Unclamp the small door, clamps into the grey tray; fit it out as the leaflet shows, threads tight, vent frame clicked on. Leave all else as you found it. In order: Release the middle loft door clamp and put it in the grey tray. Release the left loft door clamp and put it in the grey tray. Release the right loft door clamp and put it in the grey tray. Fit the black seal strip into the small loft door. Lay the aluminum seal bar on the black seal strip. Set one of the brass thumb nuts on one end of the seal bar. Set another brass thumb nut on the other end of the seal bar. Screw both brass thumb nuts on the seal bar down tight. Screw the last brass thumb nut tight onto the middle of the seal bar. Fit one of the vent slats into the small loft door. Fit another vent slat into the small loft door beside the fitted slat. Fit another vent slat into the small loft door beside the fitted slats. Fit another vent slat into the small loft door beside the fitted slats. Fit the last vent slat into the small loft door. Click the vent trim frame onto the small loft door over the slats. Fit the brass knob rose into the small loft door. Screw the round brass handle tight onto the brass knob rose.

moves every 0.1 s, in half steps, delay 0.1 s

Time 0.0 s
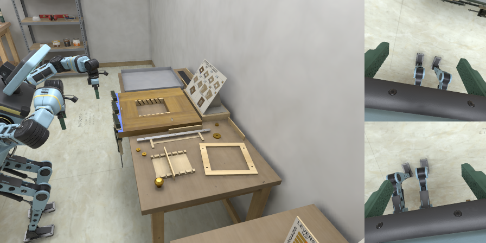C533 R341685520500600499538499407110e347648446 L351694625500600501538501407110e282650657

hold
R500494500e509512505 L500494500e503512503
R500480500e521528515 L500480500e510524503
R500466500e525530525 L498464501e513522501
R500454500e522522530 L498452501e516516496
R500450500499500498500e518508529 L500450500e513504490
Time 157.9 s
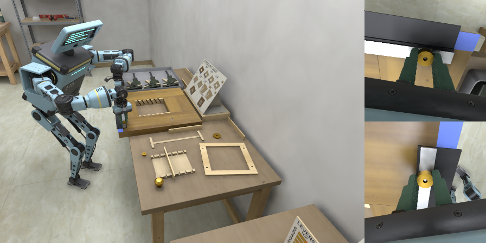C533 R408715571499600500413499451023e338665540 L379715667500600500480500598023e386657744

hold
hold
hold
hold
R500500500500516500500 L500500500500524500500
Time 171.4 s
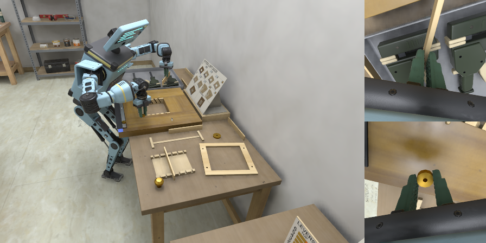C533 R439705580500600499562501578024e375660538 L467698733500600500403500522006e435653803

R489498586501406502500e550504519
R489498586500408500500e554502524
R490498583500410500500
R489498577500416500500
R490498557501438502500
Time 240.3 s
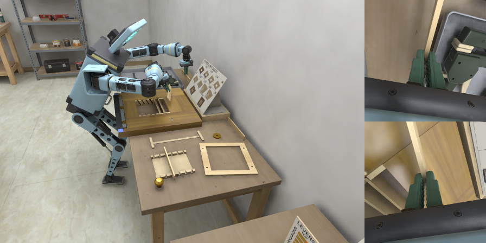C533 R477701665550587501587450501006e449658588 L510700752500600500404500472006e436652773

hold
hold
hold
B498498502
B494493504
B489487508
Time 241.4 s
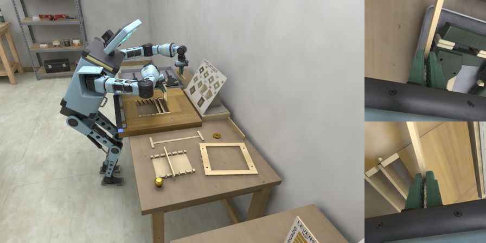C533 R468701661550587504586450507006e444658582 L498700749500600500405500468006e423652766

B472465522
B471464522
B470463523
B470463523
B471464523
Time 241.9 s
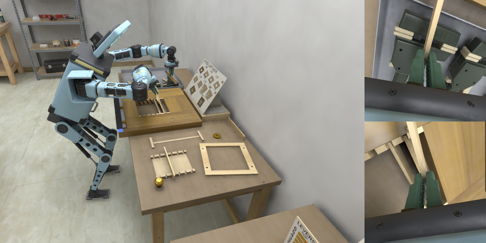C533 R454701651549587508586450514006e436658570 L476700741500600500408500460006e400652752

B472466521
B474468520
B476472518
B479475516
B483479513
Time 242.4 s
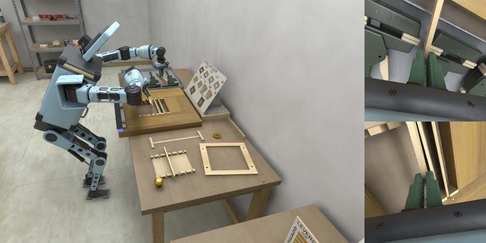C533 R441701641548587512584450521006e430658559 L456700732500600500412500453006e379652737

B487484510
B491490507
B495495503
hold
hold
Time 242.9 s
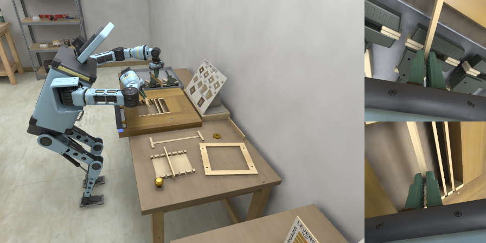C533 R435700636548587514583450524006e427658554 L447700728500600500413500450006e370652730

hold
hold
hold
R511512496
R524526491
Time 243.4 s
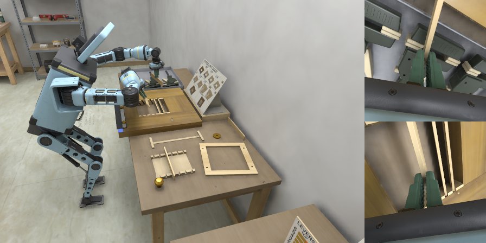C533 R435701636548587514583450524006e427658554 L447700728500600500413500450006e370652730

R534536487500498500500
R534538487
R527532492
R517524500501500497500
R507512502
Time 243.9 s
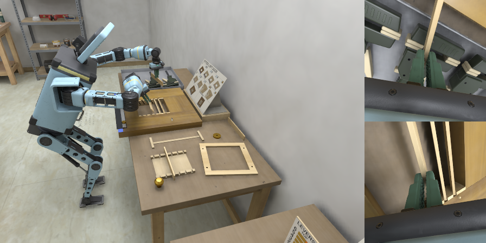C533 R443709633548587514583450524006e427662549 L447700728500600500413500450006e370652730

hold
hold
R500500500
R503502501499500503500
R503504501
R503506501
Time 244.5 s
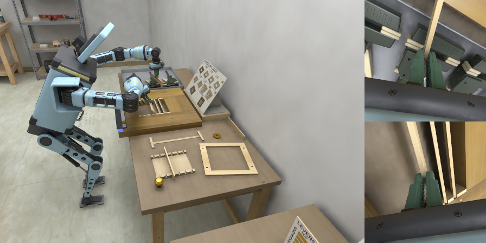C533 R444711634548587514583450524006e427663549 L447700728500600500413500450006e370652730

R505510502
R505510502
R505510502
R505510502
R505510502
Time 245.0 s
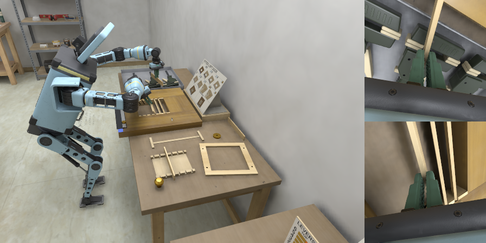C533 R445713634548587514583450525006e427665550 L447700728500600500413500450006e370652730

R504510500
R504508500
R505508502
R505510502
R505510502
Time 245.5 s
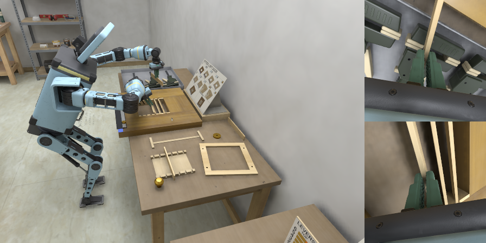C533 R447716634548587514583450525006e427666550 L447700728500600500413500450006e370652730

R504510500
R504510500
R505510502
R505510502
R505510502
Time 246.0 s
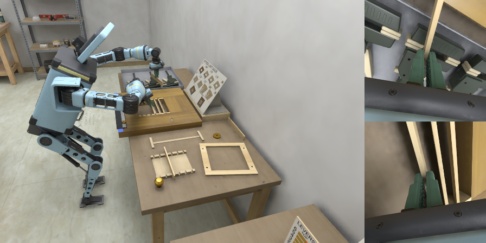C533 R448719635548587514583450525006e426668550 L447700728500600500413500450006e370652730

R504510500
R504508500
R504510500
R505508502
R500500500
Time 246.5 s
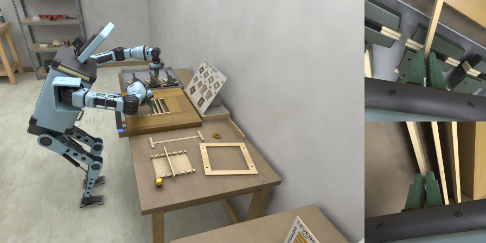C533 R450721635548587514583450525006e426669551 L447700728500600500413500450006e370652730

hold
hold
hold
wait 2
R500500500500500500510
R500500500500500500508
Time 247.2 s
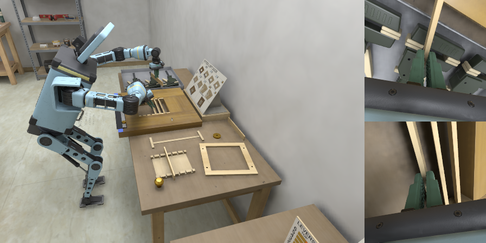C533 R450721635548587514583450525006e426669551 L447700728500600500413500450006e370652730

hold
hold
R500498500
R490484497
R480464493
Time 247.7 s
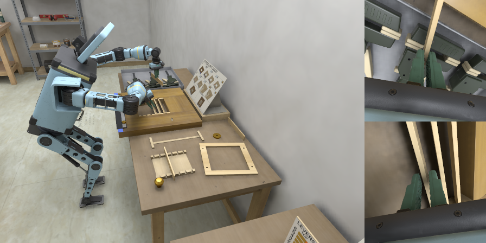C533 R450721635548587514583450525014e426669551 L447700728500600500413500450006e370652730

R473446485502504499500
R469436476503510503526
R486448443513532510500
R512466409522558517500e493496421
R528486390528572521500e484508405
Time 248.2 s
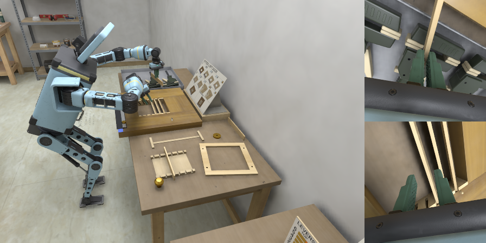C533 R444707628547587513587452512036e427664545 L447700728500600500413500450006e370652730

R536492385530580522500e476516400
R538496382530582522500e469510398
R538498382530582522500
R538496384528584521500
R538496384523584521500
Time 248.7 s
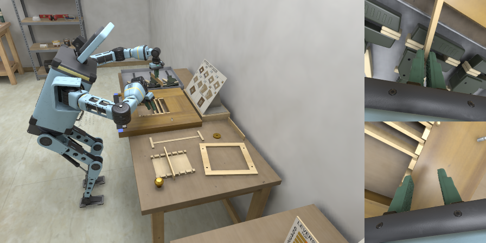C533 R453705597535593508575477438040e419666518 L447700728500600500413500450006e370652730

R536496385521584520500
R536496383520586518500
R538496382517586517500e466488451
R538496384514586518500e468484457
R538494384513586516500
